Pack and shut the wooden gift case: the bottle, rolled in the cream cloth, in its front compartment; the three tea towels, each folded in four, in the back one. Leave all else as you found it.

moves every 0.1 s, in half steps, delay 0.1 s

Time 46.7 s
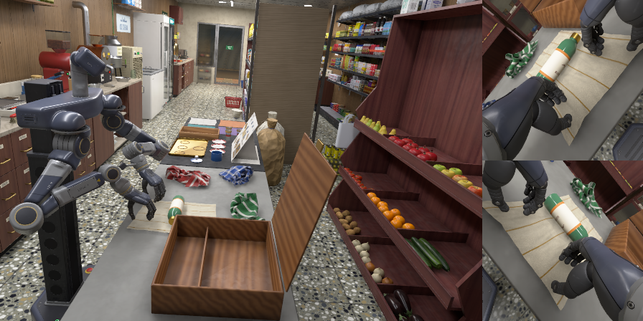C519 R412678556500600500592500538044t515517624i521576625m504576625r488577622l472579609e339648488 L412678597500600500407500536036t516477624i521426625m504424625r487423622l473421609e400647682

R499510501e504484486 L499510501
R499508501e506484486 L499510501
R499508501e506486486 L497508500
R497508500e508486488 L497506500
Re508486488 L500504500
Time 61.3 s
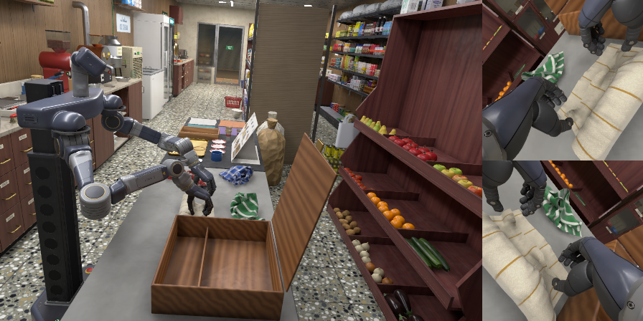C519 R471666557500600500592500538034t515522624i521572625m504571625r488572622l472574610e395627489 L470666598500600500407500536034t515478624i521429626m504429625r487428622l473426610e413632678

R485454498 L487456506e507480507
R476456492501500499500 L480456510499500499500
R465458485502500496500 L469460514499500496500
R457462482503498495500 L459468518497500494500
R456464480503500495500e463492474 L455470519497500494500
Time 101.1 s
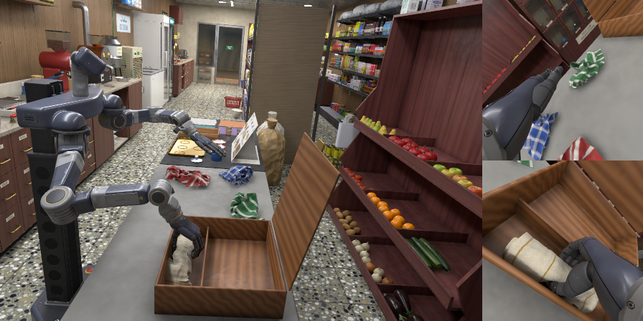C519 R467668492485599498598515511050t515514625i521580625m504577625r488576622l473577609e374627478 L467640641517598494407518533030t555396574i527356597m504347602r482356598l460377585e386605716

R497460503501502499500t500497500i500503500m500506501r500508500l500508500
R497458503500502497500t500491499i500509500m500513500r500514500l500516500
R497466503500502497500t500492500r500514500
Rt500495500
Rt500495500i500502500l500501500
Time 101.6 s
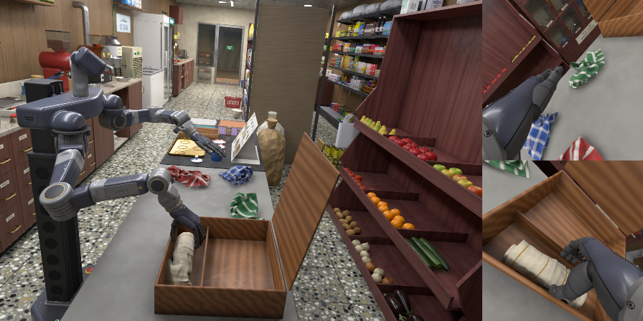C519 R467660492486599499599514510064t515508625i521587625m504588625r488588622l473590609e374624477 L467640641517598494407518533030t555396574i527356597m504347602r482356598l460377585e386605716

R499498501t500501500i500498500m500498500r500499500l500499500
R497486503500500497500t500505500i500489500m500490500r500490500l500489500
R496468504500502494500i500489500m500489500r500489500l500489500
R495452507500502492500t500504500i500495500m500495500r500495500l500496500
R495442510500502492500t500504500i500497500m500497500r500497500l500498500
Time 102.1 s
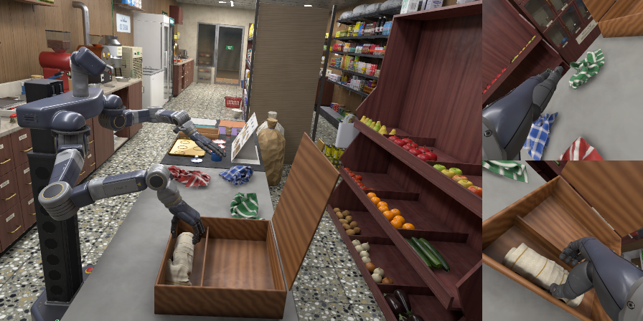C519 R467654493490599499599510509051t515512625i521578625m504578625r488578622l473580609e373623476 L467640641517598494407518533030t555396574i527356597m504347602r482356598l460377585e386605716

R490442522500504492500m500498500l500499500
R486448539500506492500t500504500e493482493
R483456550500508492500t500506500i500497500m500498500
R480462553502508493500t500501500i501500500m500499500
R483468547500506494500i500501500m500501500
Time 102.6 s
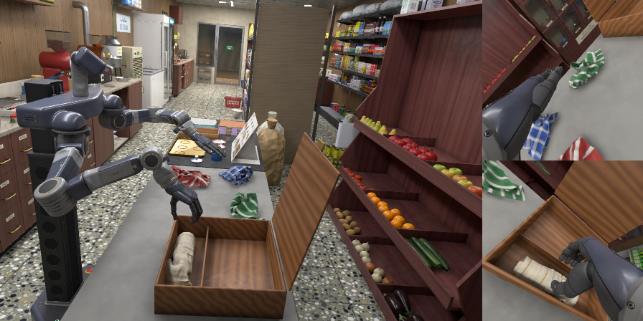C519 R464641503498600500600502504042t515518625i521575625m504576625r488577622l473579609e372619475 L467640641517598494407517533030t555396574i527356597m504347602r482356598l460377585e386605716

R486474539500504494500t500499500m500501500
R490484525
R495492510
hold
hold
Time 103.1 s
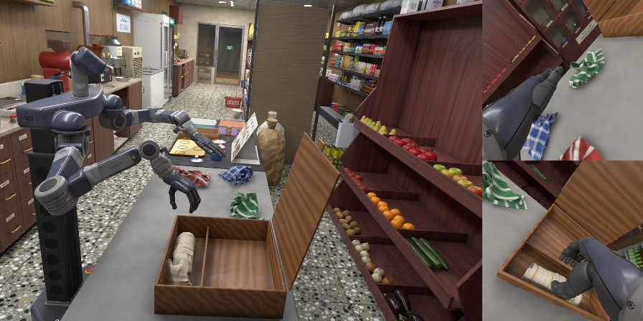C519 R462637509500600500600500502044t515517625i521576625m504577625r488577622l473579609e373618475 L467640641517598494407517533030t555396574i527356597m504347602r482356598l460377585e386605716

hold
hold
hold
R499500499
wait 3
Lt501500500
Lt514512507i499506507m500504504r500500501
Lt523539524i497515514m500515512r501507507l501502502
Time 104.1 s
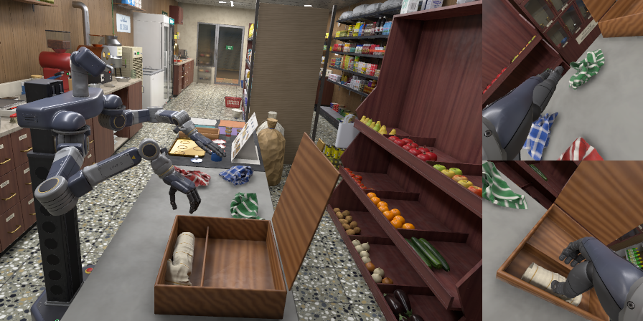C519 R463638509500600500600500502044t515517625i521576625m504577625r488577622l473579609e373618475 L467640641517598494407518533031t560399576i527357599m504348603r482355598l460377585e386605716

Lt508568541i495530523m500529519r503520517l504506508
Lt470586542i495530519m500533516r504525518l509514514
Lt441579525i497520511m500530510r503522513l509514513
Lt450549507i499510504r502516507l506509507
Lt473523497r501512504l503505504
